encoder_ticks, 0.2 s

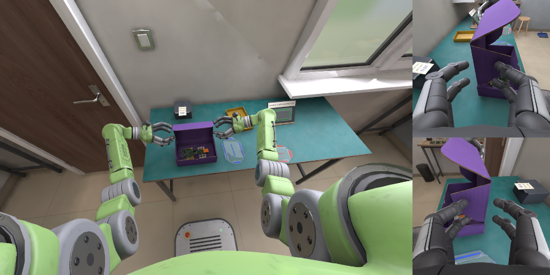R joints 18 14 32 44 108 -122 35, 587 -127 161, 14 90 -41, 99 -13 6, 45, tips 18 -31 147, 18 30 146, -18 30 146, -18 -30 147. L joints 18 16 23 54 109 -123 38, 585 125 160, 15 -90 -41, -99 -14 -6, 45, tips 18 31 147, 18 -30 147, -18 -30 147, -18 30 146. Torso joints 748. Base. Camera 107 -9 803, 56 -7 -83, -12 -99 0
2258,2211,2412,2547,3274,658,2443,45,18,-31,147,18,30,146,-18,30,146,-18,-30,147,2257,2234,2308,2661,3285,647,2482,45,18,31,147,18,-30,147,-18,-30,147,-18,30,146,748,0,0,2048

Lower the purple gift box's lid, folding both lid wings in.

2231,2271,2383,2498,3277,635,2429,45,19,-31,147,18,30,146,-18,30,146,-18,-31,147,2231,2289,2287,2609,3290,623,2467,45,19,31,147,18,-31,147,-18,-31,147,-18,30,147,748,0,0,2048
